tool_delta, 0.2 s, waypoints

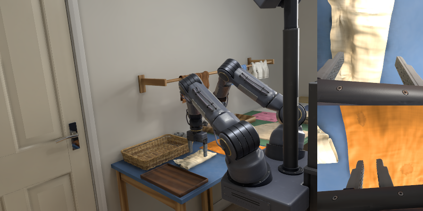R 332 523 1580, 0 100 0, 74 0 67, 22. L 167 576 1435, 0 100 -1, 66 -1 -75, 94. Base. Camera 631, -2 20 98, 100 9 0

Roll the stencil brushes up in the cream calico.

R500500500 L500500516500500500500 B500500500
